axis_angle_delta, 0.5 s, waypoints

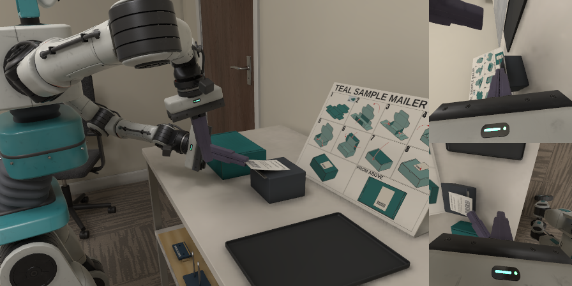R 382 -274 147, 18 1 -98, -97 17 -17, 0. L 502 -254 98, 52 -83 -17, -23 5 -97, 0. Base. Camera -4 -996 462, 47 82 -33, 86 -51 -5

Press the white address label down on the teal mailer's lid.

right position: 3.9 2.9 -0.2; rotation: -0.98 -0.12 -0.14 0.4; gripper: 0.0
left position: -0.6 6.5 6.4; rotation: 0.14 -0.03 0.99 0.6; gripper: 0.0
base: 0.0 0.0 0.0
